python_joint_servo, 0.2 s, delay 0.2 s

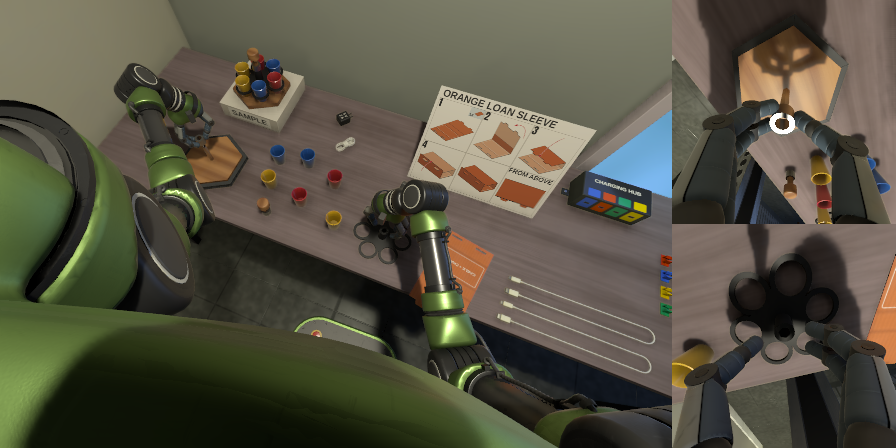R joints -25 3 96 30 -77 125, 458 10 893, -1 -6 -100, -19 -98 6, 45, tips 0 -31 145, 12 31 146, -12 31 146. L joints 47 31 64 36 -88 102, 522 609 944, -5 3 -100, 85 -53 -6, 16, tips 0 18 145, 12 -14 146, -12 -17 147. Torso joints 735. Base. Camera 89 22 1717, 37 13 -92, 34 -94 0
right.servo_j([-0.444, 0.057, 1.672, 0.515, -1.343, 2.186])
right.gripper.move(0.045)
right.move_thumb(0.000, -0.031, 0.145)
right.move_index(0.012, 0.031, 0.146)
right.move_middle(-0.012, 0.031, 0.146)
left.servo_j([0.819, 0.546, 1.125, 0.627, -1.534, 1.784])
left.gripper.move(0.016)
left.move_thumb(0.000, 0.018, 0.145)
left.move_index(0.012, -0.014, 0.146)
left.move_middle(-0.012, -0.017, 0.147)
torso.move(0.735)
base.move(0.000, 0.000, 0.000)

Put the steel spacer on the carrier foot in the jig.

right.move_thumb(0.000, -0.032, 0.145)
left.servo_j([0.818, 0.554, 0.993, 0.632, -1.434, 1.712])
left.gripper.move(0.001)
left.move_thumb(0.000, 0.007, 0.142)
left.move_index(0.012, -0.007, 0.144)
left.move_middle(-0.012, -0.007, 0.143)
